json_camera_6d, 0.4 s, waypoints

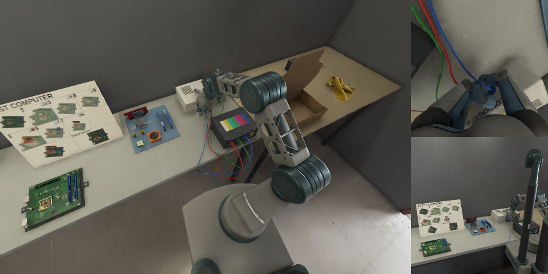R -9 -157 936, -15 28 95, -41 -89 20, 79, tips 0 28 121, 10 0 154, 0 126 136, -10 0 155. Base. Camera 731, 0 -57 -82
{"arm": {"position": [-0.009, -0.157, 0.936], "rotation": [-0.899, 0.359, -0.251, -0.411, -0.890, 0.199], "gripper": 0.079, "thumb": [0.000, 0.028, 0.121], "index": [0.010, 0.000, 0.154], "middle": [0.000, 0.126, 0.136], "ring": [-0.010, 0.000, 0.155]}, "base": [0.000, 0.000, 0.000]}

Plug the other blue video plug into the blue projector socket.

{"arm": {"position": [-0.010, -0.160, 0.936], "rotation": [-0.899, 0.359, -0.250, -0.411, -0.890, 0.198], "gripper": 0.079, "thumb": [0.000, 0.028, 0.121], "index": [-0.005, 0.000, 0.145], "middle": [0.000, 0.126, 0.136], "ring": [0.005, 0.000, 0.145]}, "base": [0.000, 0.000, 0.000]}
